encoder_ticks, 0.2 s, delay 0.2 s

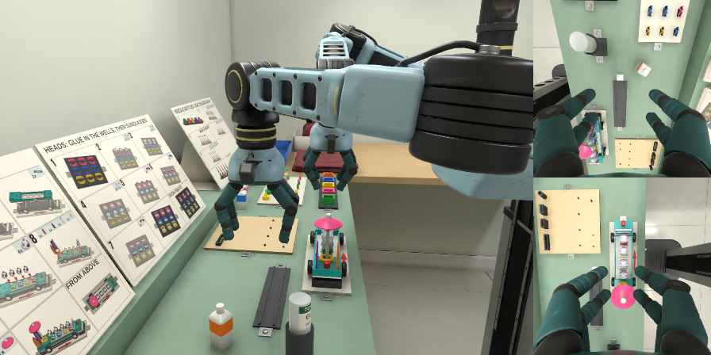R joints 116 2 -102 99 -67 93 91, 346 16 216, 2 -30 -95, -100 -2 -1, 35, tips 18 -27 132, 19 24 132, -19 24 132, -19 -24 132. L joints 103 61 -98 109 -83 92 48, 453 259 202, 0 0 -100, 100 2 0, 69, tips 19 43 131, 19 -43 131, -19 -43 131, -19 43 131. Torso joints 668. Base. Camera 345 814 450, 16 -95 -28, -99 -16 -1
3364,2071,884,3178,1291,3108,3079,35,18,-27,132,19,24,132,-19,24,132,-19,-24,132,3225,2743,938,3286,1109,3092,2599,69,19,43,131,19,-43,131,-19,-43,131,-19,43,131,668,0,0,2048

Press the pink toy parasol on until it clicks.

3394,2018,896,3105,1336,3206,3054,63,18,-40,131,19,39,131,-19,40,131,-19,-40,131,3225,2743,938,3286,1109,3092,2599,70,19,43,131,19,-42,131,-19,-43,131,-19,43,131,668,0,0,2048
